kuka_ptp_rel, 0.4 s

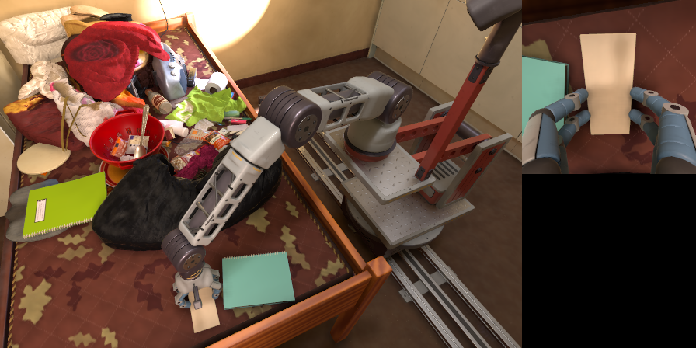R joints -16 67 64 0 49 22, 1007 205 615, 0 1 -100, 100 -10 0, 59, tips 18 -37 146, 18 38 146, -18 38 146, -18 -37 146. Torso joints 266. Base. Camera 981 592 1504, -26 -61 -74, -91 40 -1

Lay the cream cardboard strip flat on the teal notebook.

PTP_REL {A1 0.02, A2 -0.21, A3 -0.03, A4 0.00, A5 0.24, A6 -0.02}
GRIP(36.0)
SET_thumb({thumb_x 0.0, thumb_y 1.0, thumb_z 0.0})
SET_index({index_x 0.0, index_y -2.6, index_z -0.1})
SET_middle({middle_x 0.0, middle_y -2.8, middle_z 0.0})
SET_ring({ring_x 0.0, ring_y 2.6, ring_z -0.1})
